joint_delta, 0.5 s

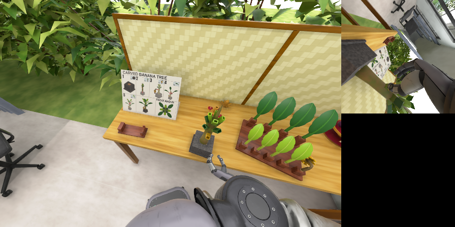R joints 82 129 21 126 -142 54 -93, 227 -282 169, 96 -28 -6, 29 96 3, 26, tips 13 21 104, 18 59 105, 4 60 105, -11 60 102. Torso joints 836. Base. Camera 121 -24 742, 59 -18 -79, -29 -96 0

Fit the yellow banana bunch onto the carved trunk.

R367496464443521665531502t500498500i500500500m500500500r500499500 B500500500
